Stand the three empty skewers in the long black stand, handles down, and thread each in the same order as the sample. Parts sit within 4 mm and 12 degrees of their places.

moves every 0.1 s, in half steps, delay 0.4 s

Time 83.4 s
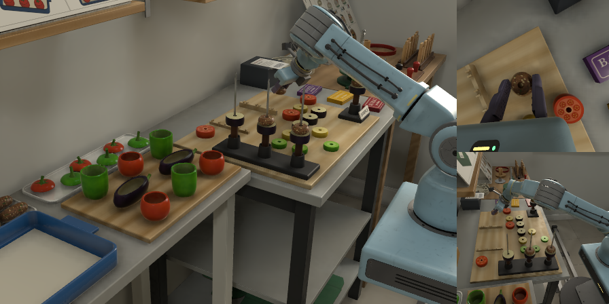C527 R545646654455579541568501573037e556575557

R462450407490442507500
R461452403492442509500e524458479
R461452400496442507500
R461452400499442507500
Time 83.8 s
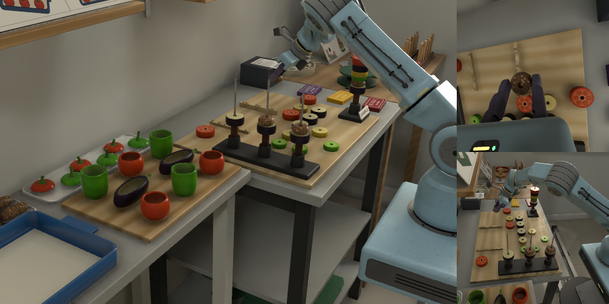C527 R538632637442580515537509593037e563561553

R461450400501440507500
R461452400506442506500
R459454399509444506500
R459454399510444504500
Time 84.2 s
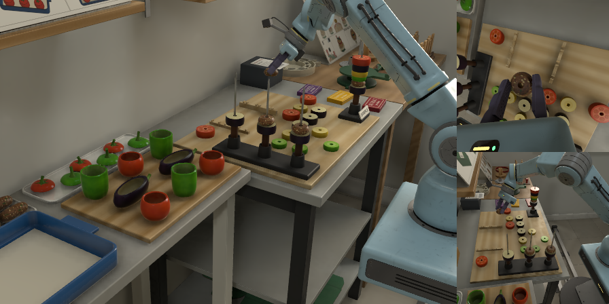C527 R530622616438577487495513599037e568551547

R458456403511446503500
R455458406513452501500
R457466418510464501500
R461474434506478500500
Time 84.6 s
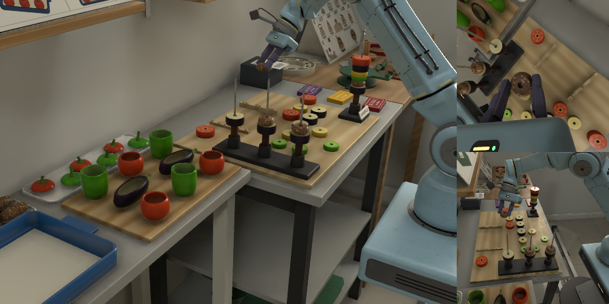C527 R521612595445576466454507589037e572543538

R468484455
R477490469
R489496486
hold
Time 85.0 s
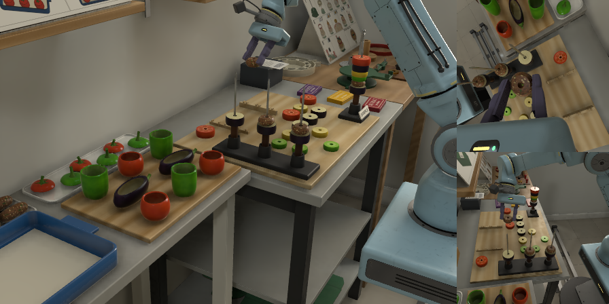C527 R512603576456579456429500571037e573539529

hold
hold
hold
R487500487
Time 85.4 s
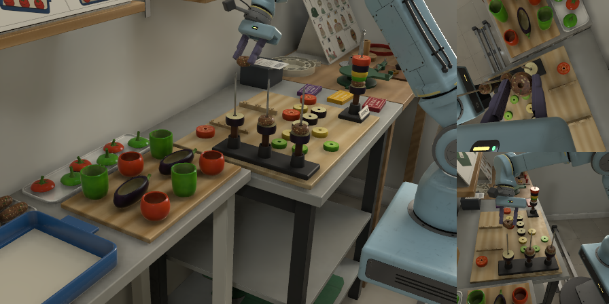C527 R508602570457579456428500569037e572538527

R476500473
R476502473
R484506482
R493518490
R497530497e483510497
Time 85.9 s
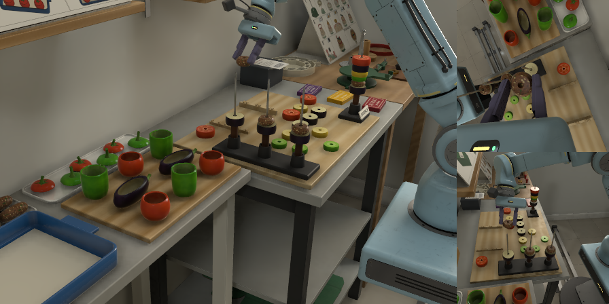C527 R507602568457579456428500569037e571538525

R499548501
R500562500
R500574500
R500578500
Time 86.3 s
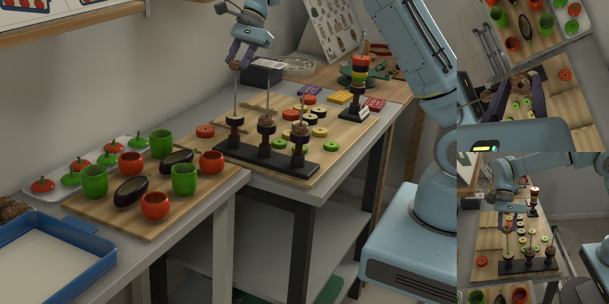C527 R504604565457579456428500569037e569539524

R500572500
R500560500
R500546500
R500534500
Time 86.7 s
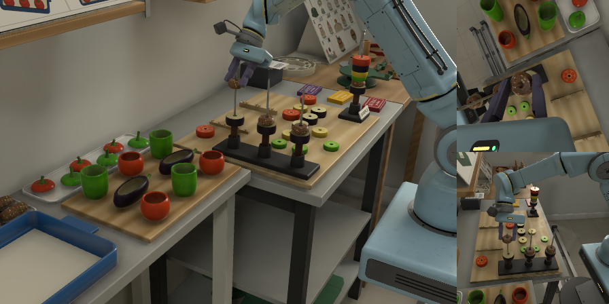C527 R503619565457579456428500569037e564543526

R500518500
R500506500500498500510
R500502500500498500507
hold
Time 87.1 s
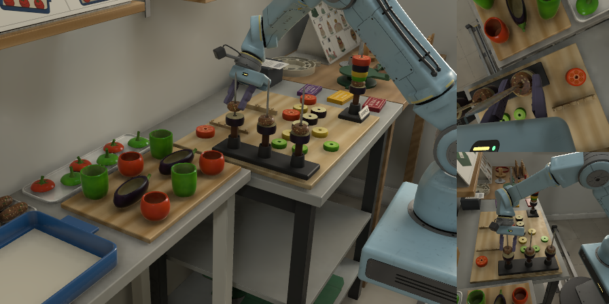C527 R503631565457579456428500569037e560547528

hold
hold
hold
R520500517
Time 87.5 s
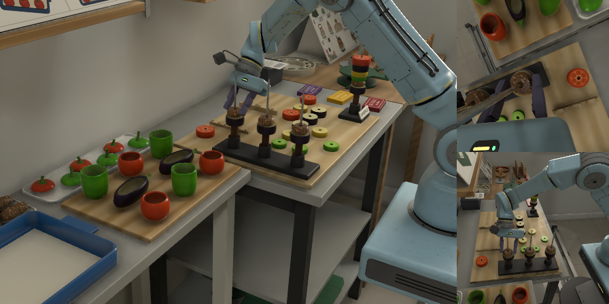C527 R503633565457579456427500569044e560548529

R541502535500502500500
R566514542500512500500
R580528539501524499503
R589538532501532499500
R588542524500532500500
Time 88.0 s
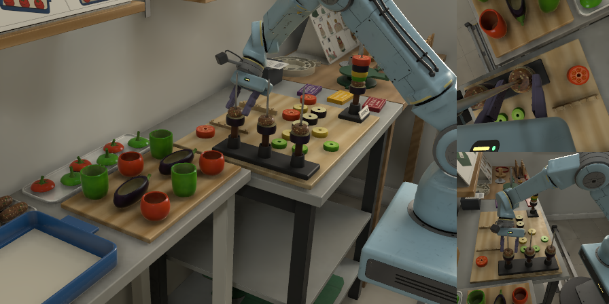C527 R506633567457579456428500569044e560548529

R578542517500528500500e512500517
R562540513499522499500
R538534507499512499500
R520526503
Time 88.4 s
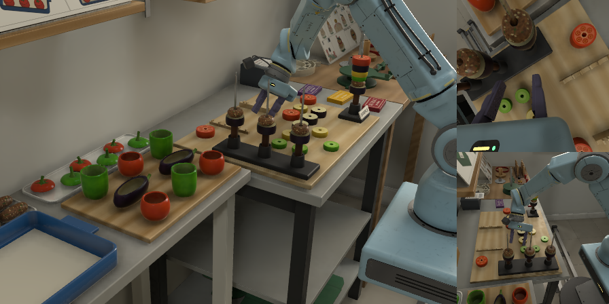C527 R526641576449579466444499583047e567545535

R508516500500500500500
hold
hold
hold
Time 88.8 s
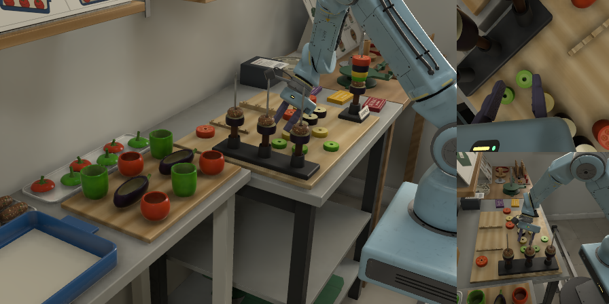C527 R535648578446579471453500588047e567547538

hold
R496522499
R490544496
R490548496
R493536496
R497522497
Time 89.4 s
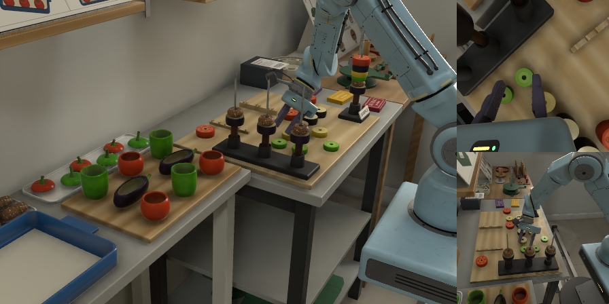C527 R536649578446579471453500588047e566548539

R499508499
hold
R500500500500500500488
hold
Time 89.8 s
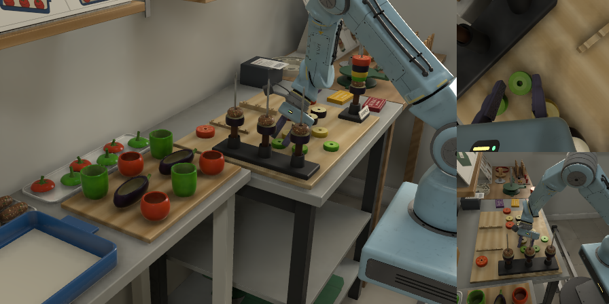C527 R534658577446579471453500588047e562553542

hold
hold
hold
R500500500500500500492
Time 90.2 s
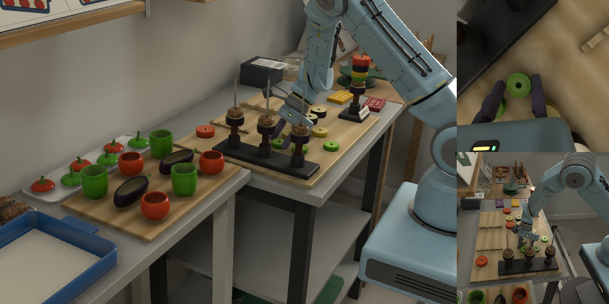C527 R534659577446579471453500588042e562553542

hold
hold
R501474499499498501504
R503446494499496501500
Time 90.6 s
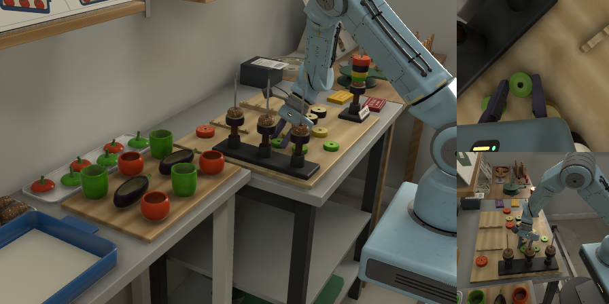C527 R534659577446579471453500588039e562553542

R508420486500488500500
R514408474500480500500
R521400462500472500500
R526400453500468500500
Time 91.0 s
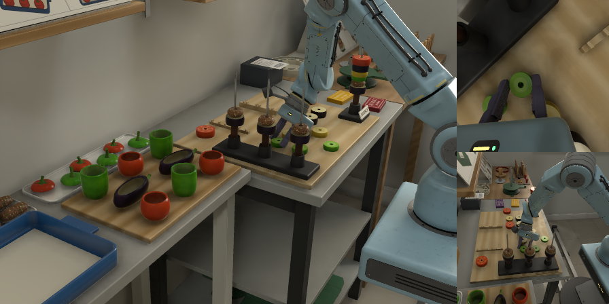C527 R534655577446579470452500588039e565549540

R529404450500466500500
R532406444499466501500
R530408440499466501500
R526412439499468499500
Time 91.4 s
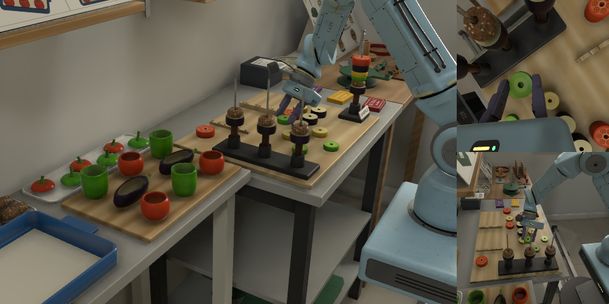C527 R537635570451579462439500579039e577536531

R518424442499474499500
R508440449500480500500
R498460462
R494474475
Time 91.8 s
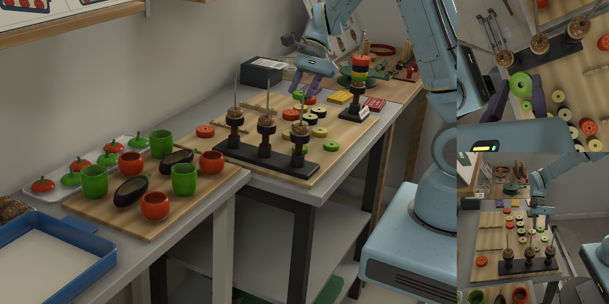C527 R544614558461579452421499562038e592526520

R496488487
R499496496
hold
hold
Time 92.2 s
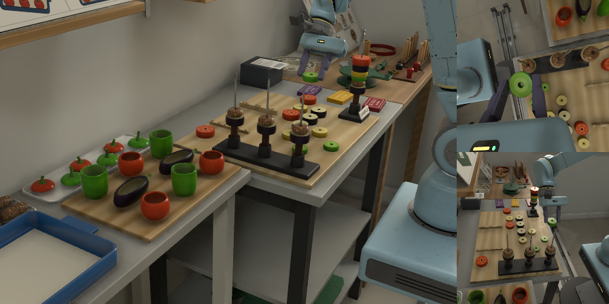C527 R546603548467579448415499552039e600523514

hold
R490500482
R480500466
R480502466
R487506479
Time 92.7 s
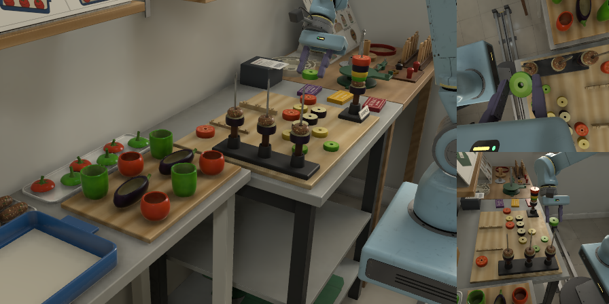C527 R545602547467579448415499552039e600522513

R494516489
R499526496
R500540500
R500552500
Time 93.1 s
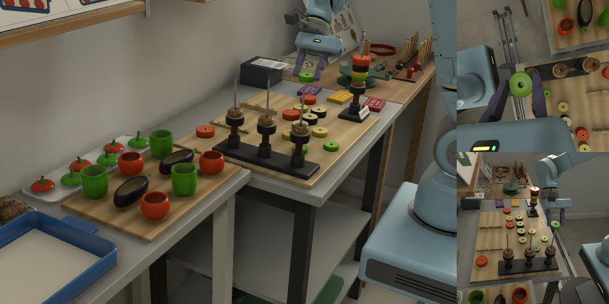C527 R542602542467579448415500552039e601522511

R500564500e455516515
R500568500
R499564499
R501554499
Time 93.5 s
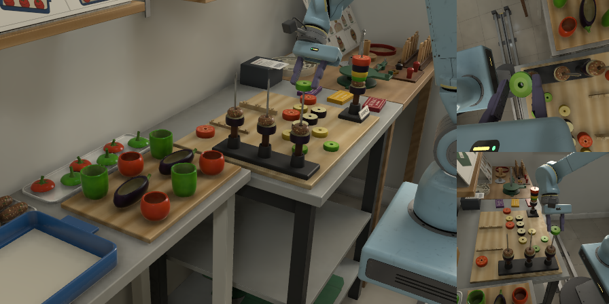C527 R541609541467579448415500552039e597523513

R500538500
R500528500
R500516500
R500506500500500500510
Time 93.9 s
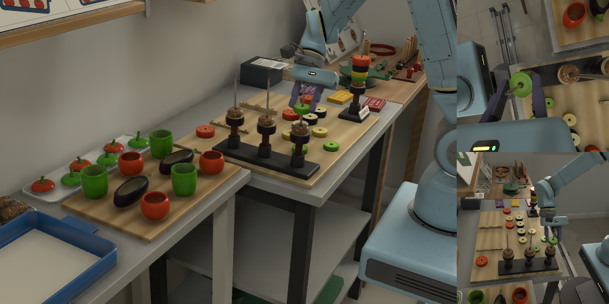C527 R541623541467579448415499552039e587527517

R500502500500498500507
hold
hold
hold
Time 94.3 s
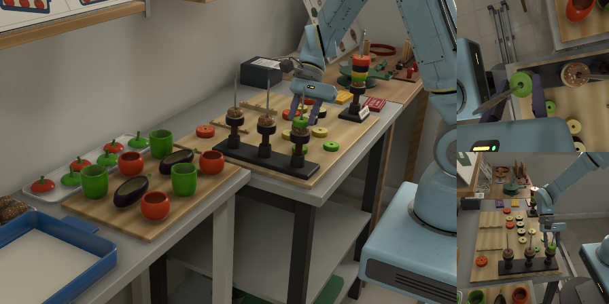C527 R541629541467579448415499552039e584529518

hold
R510500521
R516504544
R518520565499492499500
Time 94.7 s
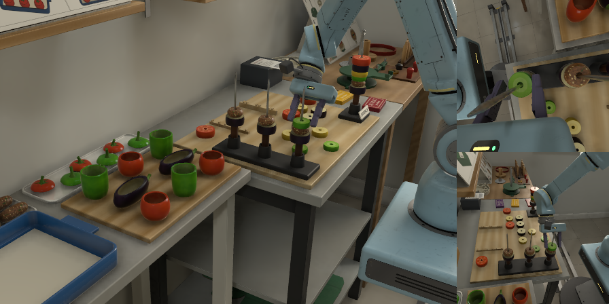C527 R541629541468579447414499552046e584529518

R515538573499482499500
R511552575500476500500
R505560569500472500500
R501558557500476500500
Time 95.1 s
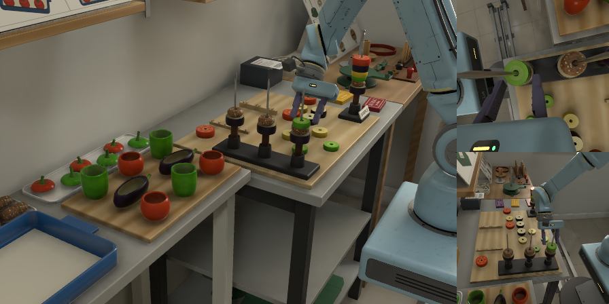C527 R544630549469579446413500550046e582531524

R500550542500484500500
R502538524500492500500
R500528511
R500514503
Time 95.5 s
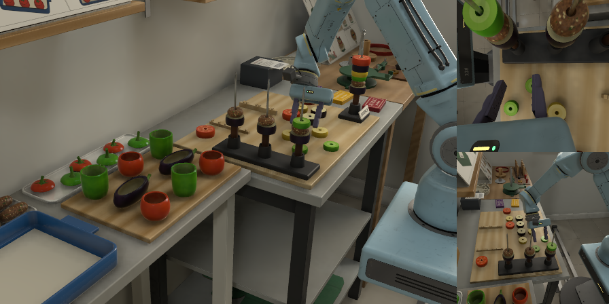C527 R545643564480578441405500533046e573543540

hold
hold
hold
hold
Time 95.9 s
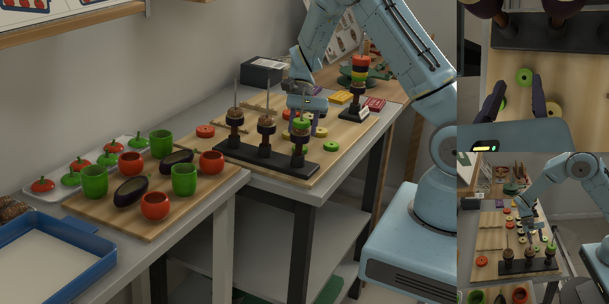C527 R545649567482578440404500529046e570548544

R499522496
R496544490503498500500
R496548490
R497534492
R500520494
hold
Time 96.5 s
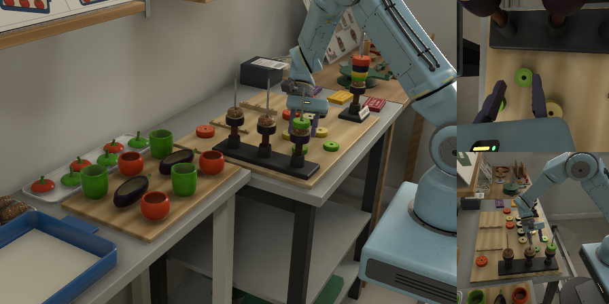C527 R545652566482579441404500529046e568551545

R500502500
hold
R500500500500500500490
R500500500
